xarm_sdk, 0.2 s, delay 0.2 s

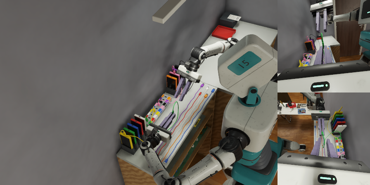R 430 27 259, 11 63 -77, 98 -19 -1, 25. L 431 101 183, 0 -100 -5, -100 0 0, 6. Base. Camera -148 1034 1544, 45 -53 -72, -83 -55 -11
right.set_servo_cartesian([429.9, 26.6, 259.4, -179.6, -39.5, 79.0])
right.set_gripper_position(165)
left.set_servo_cartesian([430.6, 101.0, 183.3, 178.9, -87.0, -88.7])
left.set_gripper_position(39)
base.move(0.0, 0.0, 0.0)

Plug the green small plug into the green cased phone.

right.set_servo_cartesian([428.0, 69.0, 236.0, -179.5, -39.5, 89.6])
left.set_servo_cartesian([428.6, 91.7, 185.1, 130.3, -89.9, -40.1])
left.set_gripper_position(0)
